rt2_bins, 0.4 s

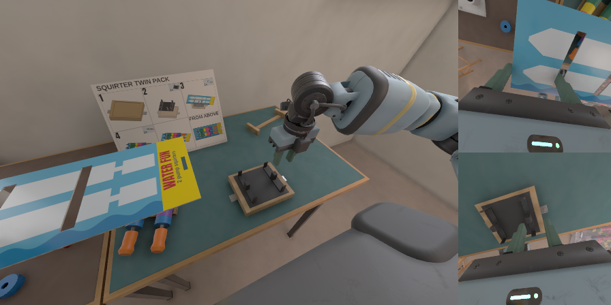R 443 -302 118, 4 -1 -100, -5 -100 1, 36. L 377 281 269, -1 0 -100, -1 -100 0, 87. Base. Head -22 45. Camera 216 -31 464, 65 -27 -71, -38 -93 0

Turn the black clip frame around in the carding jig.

0 128 140 113 129 136 136 171 128 128 128 128 128 128 60 128 128 128 128 128
